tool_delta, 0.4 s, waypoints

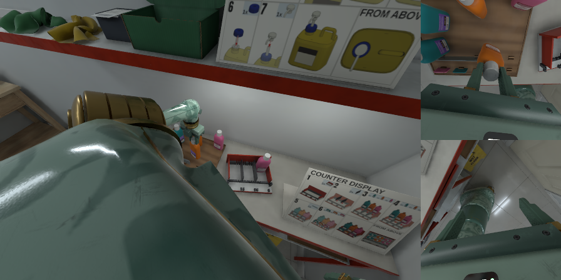R 399 603 -113, 0 100 0, 55 0 -84, 110. L -86 578 458, -1 100 1, 82 1 -57, 31. Base. Head 57 51. Camera 790, 0 78 62, 100 0 0

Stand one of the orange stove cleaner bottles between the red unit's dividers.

R500500500 L505578470498500572490 B500500500 E500500
